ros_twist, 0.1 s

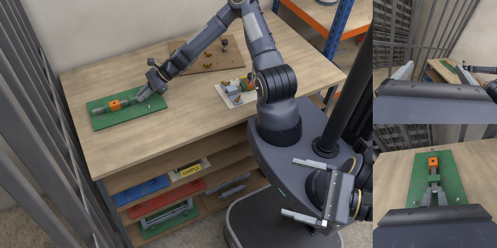R 441 -545 31, 82 -4 -57, -5 -100 0, 14. L 285 163 312, 69 -72 -7, -68 -68 29, 110. Base. Camera 635 416 1003, -24 -59 -77, -91 42 -4

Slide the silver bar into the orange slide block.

right_twist: {linear: {x: 0.008, y: 0.001, z: -0.001}, angular: {x: 0.00, y: 0.00, z: 0.00}}
right_gripper: {position: 0.000}
left_twist: {linear: {x: 0.000, y: 0.000, z: 0.000}, angular: {x: 0.00, y: 0.00, z: 0.00}}
left_gripper: {position: 0.110}
cmd_vel: {linear: {x: 0.000, y: 0.000}, angular: {z: 0.00}}
